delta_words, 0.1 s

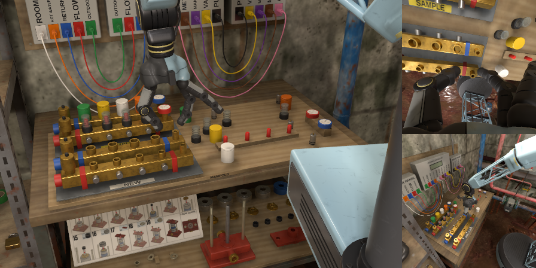R -89 491 975, 5 100 2, 92 -5 39, 38, tips 0 -31 175, 30 124 157, 0 30 178, -30 124 157. Camera 630, -1 48 88, 100 2 0

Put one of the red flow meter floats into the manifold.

R right 60 away 29 ccw 16 open 1t500500500i500501500m500500499r500500500
